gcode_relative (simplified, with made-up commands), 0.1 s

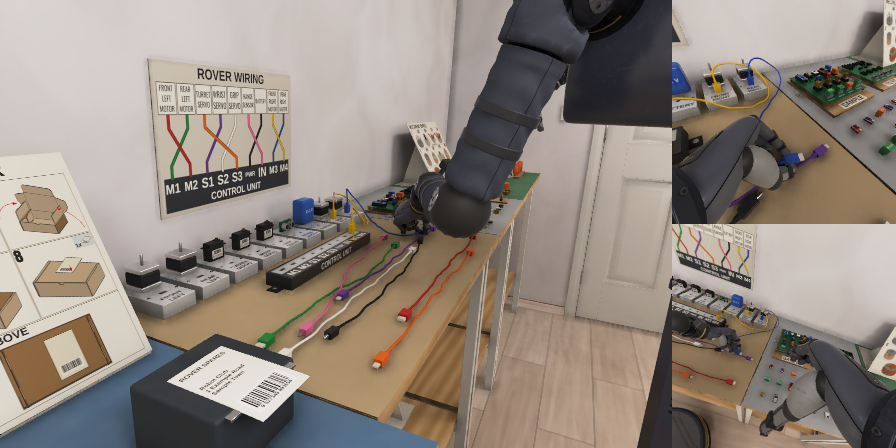R 466 -276 289, -13 31 -94, 92 39 0, 96, tips 15 -12 123, 21 106 124, 4 106 125, -13 107 122, -28 104 102. L 545 -17 17, 14 -61 -78, -97 -23 0, 5, tips 15 -31 124, 16 -58 126, 6 -44 66, -10 -41 59, -21 -40 53. Base. Camera -299 825 335, 80 -54 -25, -55 -83 2

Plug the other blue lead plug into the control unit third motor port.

T2 G91 G1 X-0.1 Y-0.2 Z10.0 A0.0 B0.0 C0.0 S0.0
